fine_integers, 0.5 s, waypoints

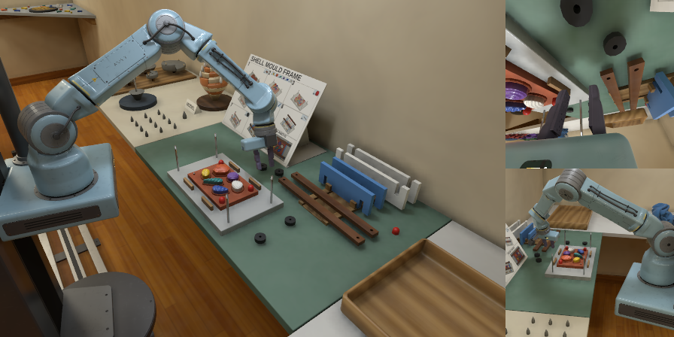R 640 -107 71, 3 -34 -94, 100 2 2, 31. Base. Camera 265 -961 657, 29 78 -55, 94 -35 0
64034,-10664,7053,20058,20422,-3275,3108,0,0,0

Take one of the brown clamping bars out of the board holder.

68782,-14186,6357,17210,21328,-4183,3108,2,14,1
